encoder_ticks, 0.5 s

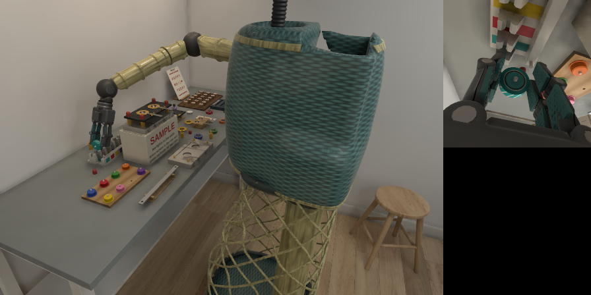R joints 92 22 72 92 -76 -51 -30, 757 127 955, -2 41 -91, -100 -6 0, 44. Torso joints 752. Base. Camera -202 945 1575, 36 -79 -49, -91 -42 2
3094,2299,2870,3092,1180,1467,1706,44,752,0,0,2048

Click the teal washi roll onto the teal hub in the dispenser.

3039,2322,2916,3042,1240,1490,1567,31,753,0,0,2048
